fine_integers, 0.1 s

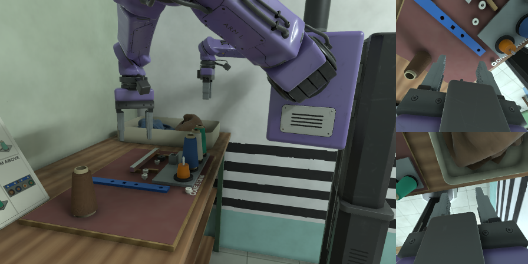R 457 -309 236, 0 0 -100, 18 -98 0, 50. L 460 225 174, 0 -1 -100, -76 -64 1, 60. Base. Camera 62 762 341, 37 -90 -23, -92 -38 3
45714,-30939,23575,-31286,-2778,2,5003,45952,22463,17354,28422,-13224,41,5979,0,0,0

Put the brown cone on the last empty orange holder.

45736,-30967,23590,-31290,-2778,15,5003,47778,29310,16499,28499,-13226,-34,5979,2,-1,-2
